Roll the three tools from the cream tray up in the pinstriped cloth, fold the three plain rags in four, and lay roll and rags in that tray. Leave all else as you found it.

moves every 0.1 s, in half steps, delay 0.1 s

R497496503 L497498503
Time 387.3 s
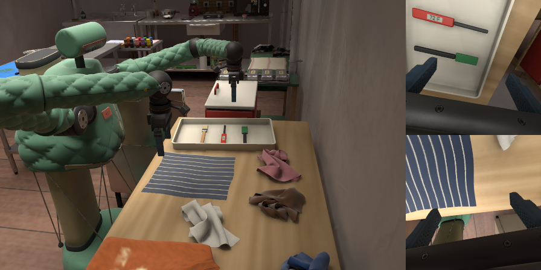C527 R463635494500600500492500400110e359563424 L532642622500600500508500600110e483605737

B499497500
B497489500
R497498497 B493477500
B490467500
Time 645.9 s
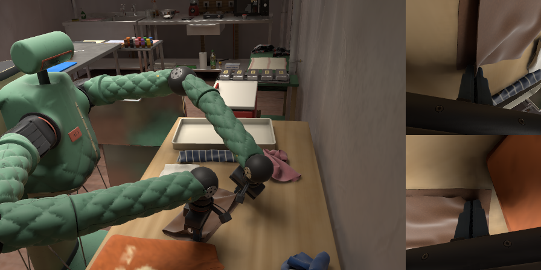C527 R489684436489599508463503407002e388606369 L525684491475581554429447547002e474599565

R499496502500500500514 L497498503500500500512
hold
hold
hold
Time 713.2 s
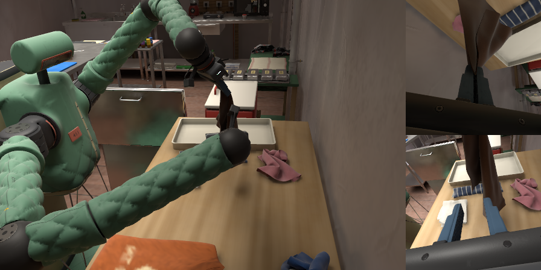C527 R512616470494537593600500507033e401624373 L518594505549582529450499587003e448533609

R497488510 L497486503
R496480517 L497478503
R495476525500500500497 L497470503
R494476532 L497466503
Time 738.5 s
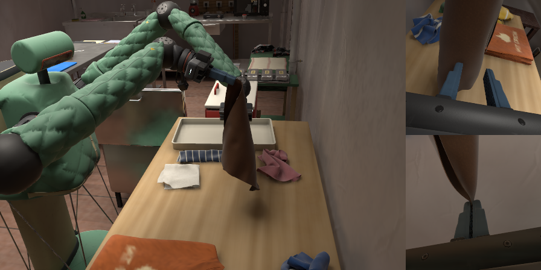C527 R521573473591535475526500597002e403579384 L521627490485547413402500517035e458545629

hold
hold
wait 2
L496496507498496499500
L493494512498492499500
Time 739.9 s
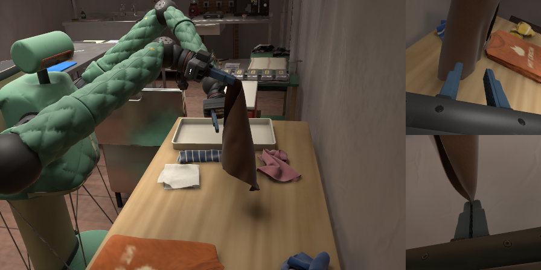C527 R521573473591535475526500597002e403579384 L513624497518543411402501481035e454547651

L473496498496470499500
L473494495496472499500e544586534
L472496490496470499500
L472494484497470497500
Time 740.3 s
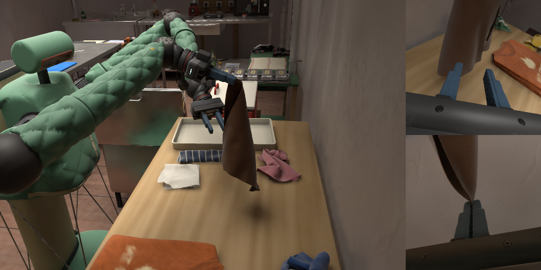C527 R521573473591535475526500597002e403579384 L508623497535540415407500462035e460560660

L474494481497474497500
L478494479496478499500
L484496484496484499500
L491496492497490497500
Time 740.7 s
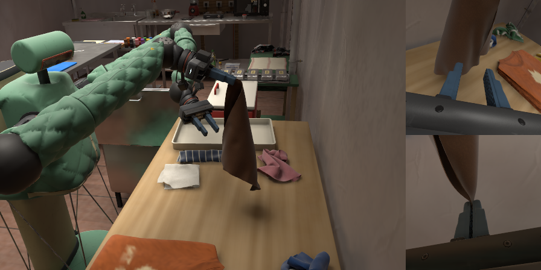C527 R521573473591535475526500597002e403579384 L503623492551538423417500445035e468573657

L493496499
hold
hold
hold
hold
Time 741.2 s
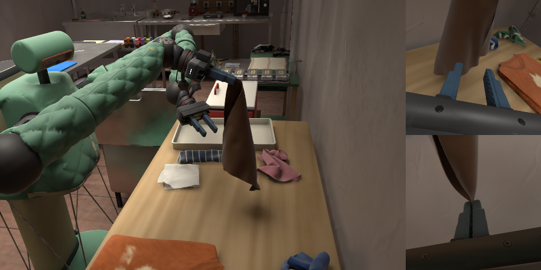C527 R521573473591535475526500597002e403579384 L503623491553537424418500443035e469574656

L499498502
hold
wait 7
L497498497500502500500
L496500492502504501504e503496487
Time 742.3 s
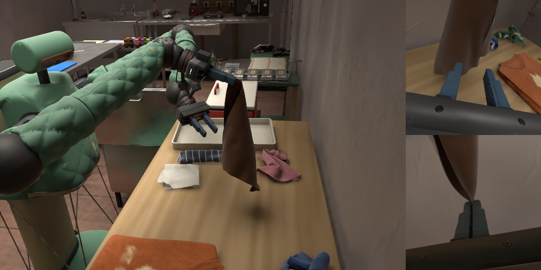C527 R521573473591535475526500597002e403579384 L503623491553537424418500443035e469574656

L496504483502510501500e504494480
L496506476502514501508
L497508472503518503500
L499510470506520502504
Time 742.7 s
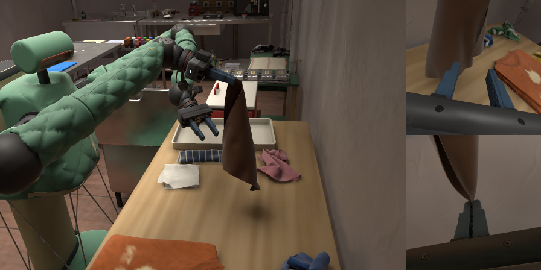C527 R521573473591535475526500597002e403579384 L502625486544539419412500452043e469571652

L500508472506522502500e494464461
L502508473503522503503e490456455
L505506478503520503500e487454453
L507506482504518501500
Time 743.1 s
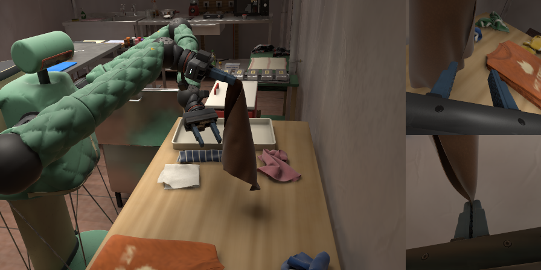C527 R521573473591535475526500597002e403579384 L503627479530543415406500467050e467562644

L514504486
L520502485
L523504488
L522502492
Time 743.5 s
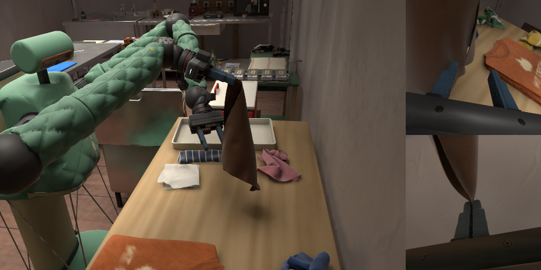C527 R521573473591535475526500597002e403579384 L508629475526544414404500470050e466559638

L515500497500500500500
L508498499
hold
hold
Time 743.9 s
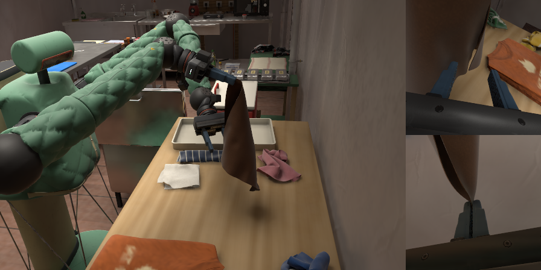C527 R521573473591535475526500597002e403579384 L510629475526544414404500471050e466558636

hold
hold
hold
hold
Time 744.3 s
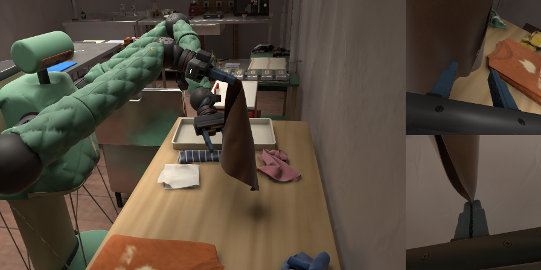C527 R521573473591535475526500597002e403579384 L510629475526544414404500470050e466558636

hold
hold
hold
hold
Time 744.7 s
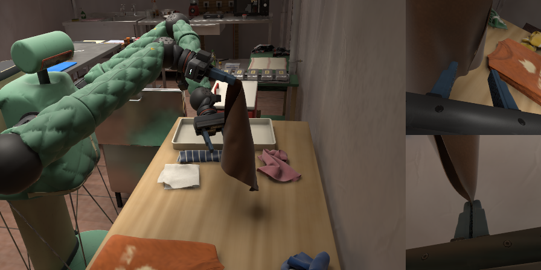C527 R521573473591535475526500597002e403579384 L510629475526544414404500470050e466558636

hold
hold
hold
hold
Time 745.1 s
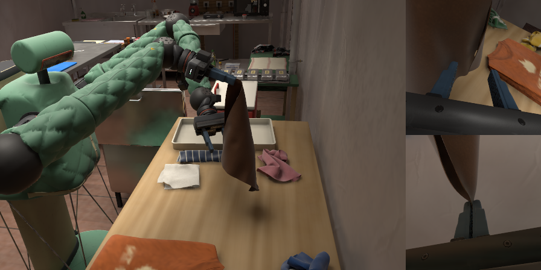C527 R521573473591535475526500597002e403579384 L510629475526544414404500470050e466558636

hold
hold
hold
hold
hold
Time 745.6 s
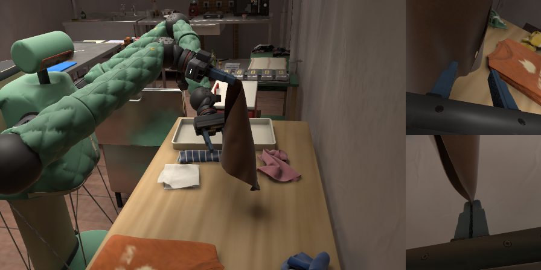C527 R521573473591535475526500597002e403579384 L510629475526544414404500470050e466558636

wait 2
L499498502
L500498500
L501498498
L504500498
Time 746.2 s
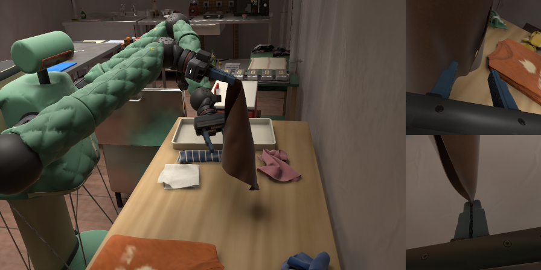C527 R521573473591535475526500597002e403579384 L511629474526544414404500471050e466558636

L507502498
L508502496
L508500496498502499500
L507500498
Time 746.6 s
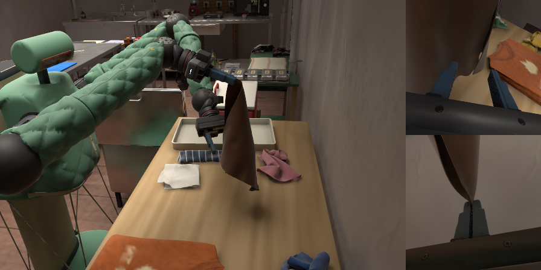C527 R521573473591535475526500597002e403579384 L513630473526544414404500471050e467559634

hold
L500498500
L499498502
hold
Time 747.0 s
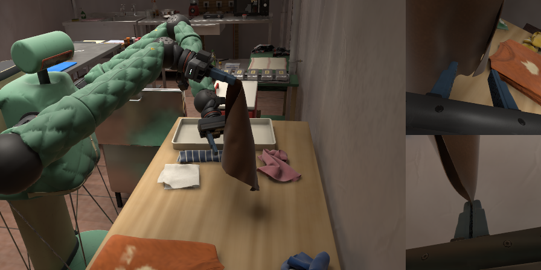C527 R521573473591535475526500597002e403579384 L514630473526543414404500471050e467559634

hold
hold
hold
hold
hold
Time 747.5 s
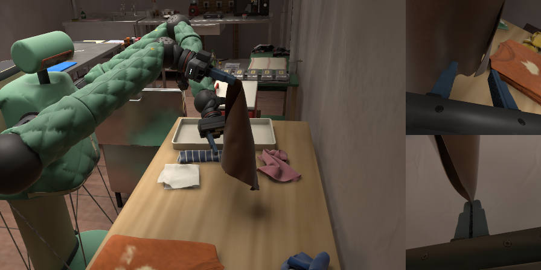C527 R521573473591535475526500597002e403579384 L514631473526543414404500471050e467560634

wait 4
L499498502
L498500499
L501504496
L502506494500498500500
L502506494
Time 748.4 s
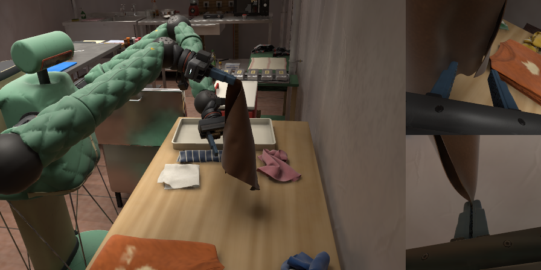C527 R521573473591535475526500597002e403579384 L514632472526544414404500471050e468561633

L501504493
L499502494
hold
L497498500
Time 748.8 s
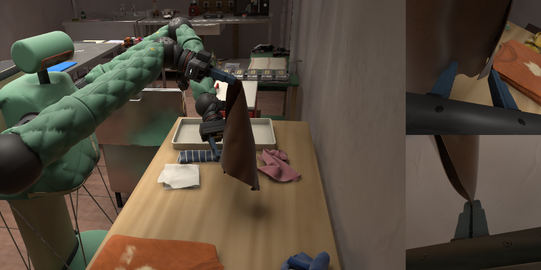C527 R521573473591535475526500597002e403579384 L515633470527544414404500471050e469563632

hold
hold
hold
hold
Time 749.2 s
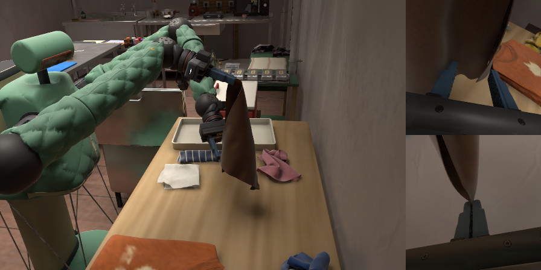C527 R521573473591535475526500597002e403579384 L515633470527544414404500471050e469563632

hold
hold
hold
hold
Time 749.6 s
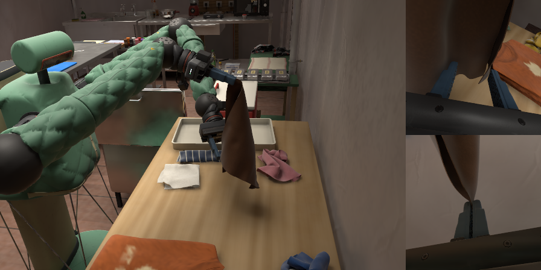C527 R521573473591535475526500597002e403579384 L515633470527544414404500471050e469563632

hold
hold
hold
hold
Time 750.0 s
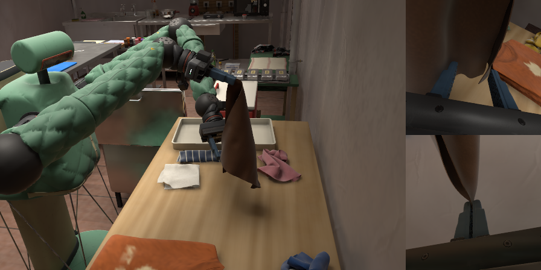C527 R521573473591535475526500597002e403579384 L515633470527544414404500471050e469563632

hold
hold
hold
hold
hold
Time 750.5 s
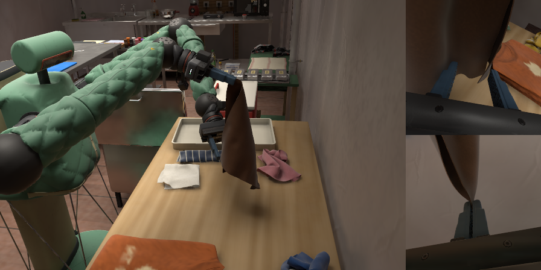C527 R521573473591535475526500597002e403579384 L515633470527544414404500471050e469563632

hold
hold
hold
hold
L499502502500500500496
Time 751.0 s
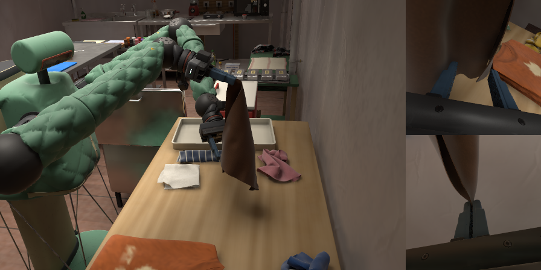C527 R521573473591535475526500597002e403579384 L515633470527544414404500471050e469563632

L498506499500500500490
L498508496500500500490
L497506497500500500490
L497502500500500500490
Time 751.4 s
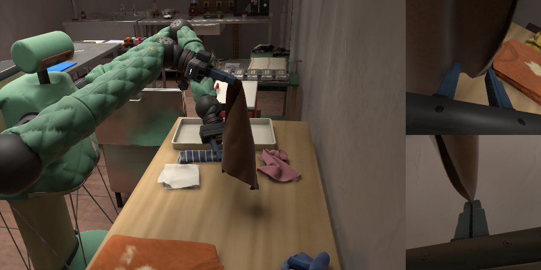C527 R521573473591535475526500597002e403579384 L515635469526544414404500471030e470565631

L496498502500500500492
L496496502500500500490
L496496502500500500490
L497498503500500500490
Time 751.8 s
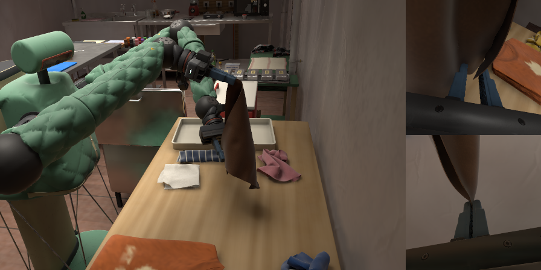C527 R521573473591535475526500597002e403579384 L515635469526544414404500471012e470564631

L497498503500500500494
L499498502500500500495
hold
hold
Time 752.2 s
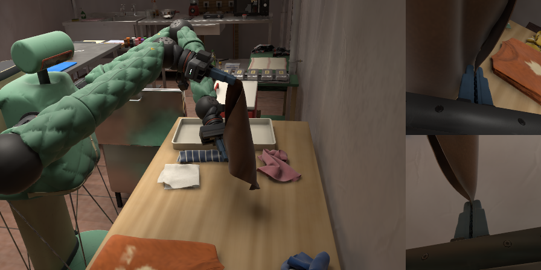C527 R521573473591535475526500597002e403579384 L515635469526544414404500471002e470564630

L497496503
hold
hold
hold
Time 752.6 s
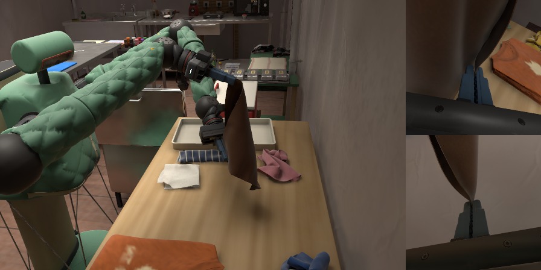C527 R521573473591535475526500597002e403579384 L515635469526544414404500471002e470564631

hold
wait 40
R497496503502502501500 L495496503501498498500
R497496503502504504500 L493496505503496500500e495486481
R497496503505510509500 L492494509506494499500e486470476
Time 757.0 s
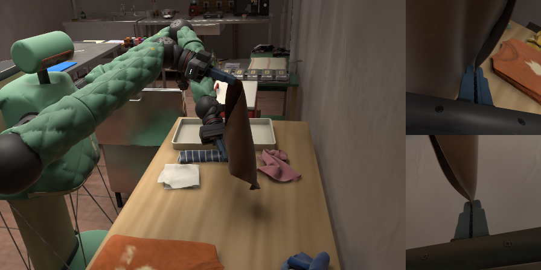C527 R521573473590535475527499596002e404578385 L515635469527545415405500470002e470563630

R499496502510518513500 L491494511510492498500e480460471
R499494502513522516500 L488494514513488497500e476454467
R499496502513526519500 L487492515513486497500e468444460
R499496502512526520500 L487492515513486497500e463440456
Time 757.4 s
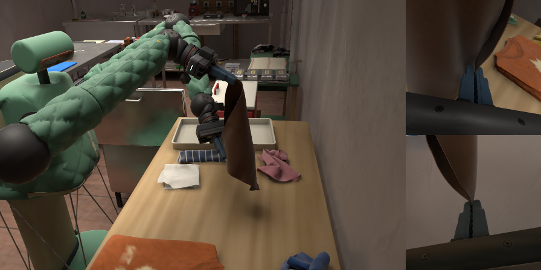C527 R521573473582547467540496592002e409573390 L513634471534550420407504463002e464553627

R499496502512526520500 L487494515515486497500e460438451
R497496500513528519500 L490492515515486497500
R497498500513528519500 L490492515515486497500
R497500500513526519500 L492492516515486497500
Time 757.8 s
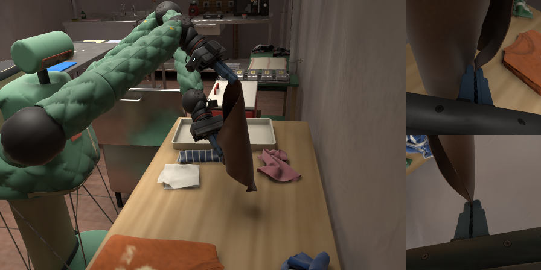C527 R521573472566561457558495581002e415569397 L511633474542557430411510455002e455540619

R496500502515526520500e523474538 L492492516515486497500
R496498502515526520500e514458540 L493492518514486499500e462462452
R495494503513526519500e511456540 L493492518514486499500e480480468
R496498505513526519500e512460539 L499492517513488497500e490490471
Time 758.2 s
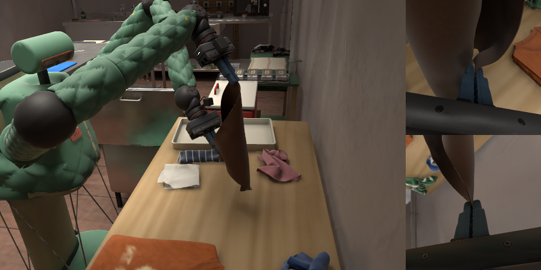C527 R521574472549573453572496570002e417563403 L510632477549563440416516448002e447532613

R497500503514528517500e509462539 L500494516513490497500e492492472
R497500500514530512500e505466535 L498492514513494500500e500500484
R496500499515532504500e503470531 L497492513510500503500e508508496
R497498500514534502500e501470530 L497492513507502504500e510510501
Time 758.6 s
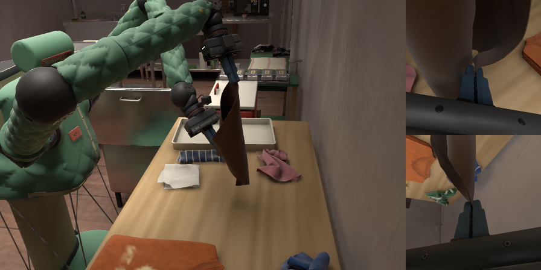C527 R521574472529584454586498551002e416551412 L510631480553568450420522445002e443528611

R498498499513532500500e501472530 L497492513507502504500e510508501
R498500499513532500500e502476525 L497492513507502504500e512510502
R498498496514532502500e507488519 L498490514507504504500e516514506
R499500494514532502500e509490520 L498492514507504504500e519518508
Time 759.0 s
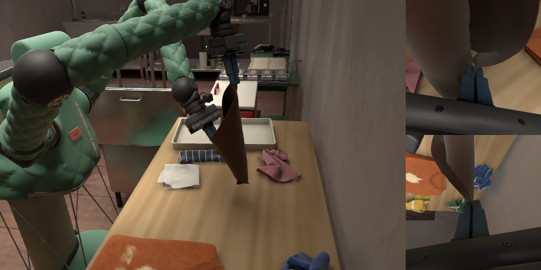C527 R521575471517589457596495528002e415545416 L510630482550573453418523447002e443528613

R499502494514534502500e505486522 L500492513506502505500e522522511
R497500495516534500500 L498492512508502506500e525524510
R497500495516532500500 L498492514509504505500
R498502493514532502500e519512505 L498492514507504504500
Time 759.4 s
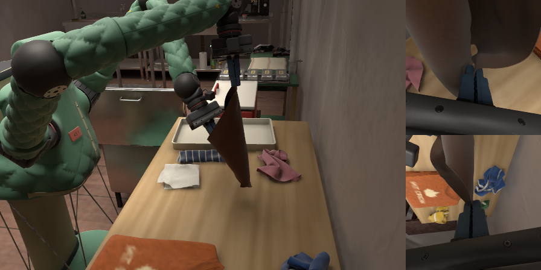C527 R521576469507593464600494503002e414543418 L511629485546577456416522451002e445530616

R499502492514532502500 L498492512507502504500
R498500493514534502500 L498492514507502504500
R498500493514534502500 L500492513507504504500
R498502496514532502500e517512501 L500490513506504505500
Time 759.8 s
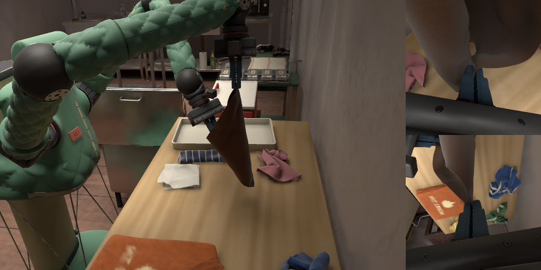C527 R522577467498597474597496478002e415545417 L511628487543581460414523454002e447532619

R498502496513532500500 L500490513506502505500
R497500495510532501500 L500490513507504504500
R498500493506534499500 L498490512507506504500
R498500493503536500500e512506507 L501488511507506504500
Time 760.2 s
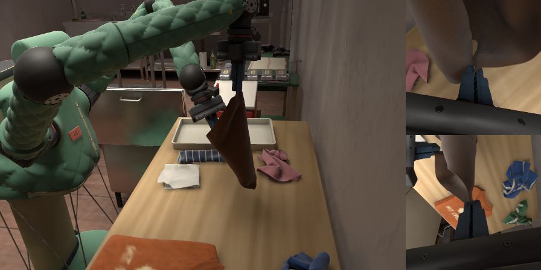C527 R522578465492598484589500455002e415546415 L511626489539584463412522458002e450534622

R498502493501536498500 L503488513509506502500
R498502493501536498500 L503490513509506502500
R496502492501536498500 L502488510507508504500
R498504490500536500500e509502508 L505488509507508504500
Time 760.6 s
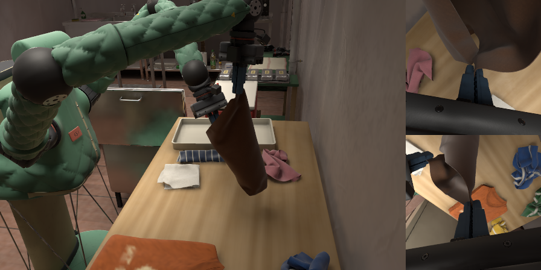C527 R522579463490599487576499435002e415546415 L512625491536587466410523462002e451536623

R498504490500532500500 L505488509506506502500
R497500497500520500500 L502492507504504501500
hold
R497496503498502499500
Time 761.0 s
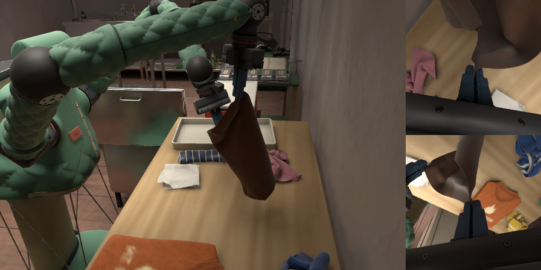C527 R522580461487599490560500420002e414545415 L513623493533589468408522468002e453538625

hold
hold
hold
R497500497501514498500 L501492506502502501500
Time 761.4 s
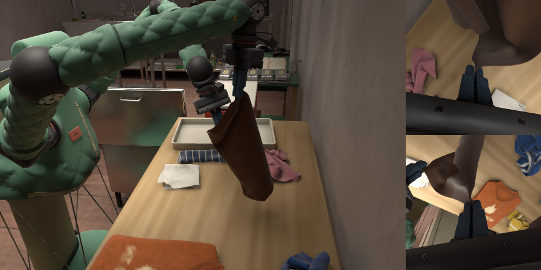C527 R522580461488599490560499420002e414545415 L513623492533589469408522468002e453538625

R496502492501530498500 L504490508506506502500
R499504489501536498500e510506506 L507488511507508504500
R499504489501536498500e510504506 L507488511507508504500
R498504490501536498500e510506503 L507486511507506504500
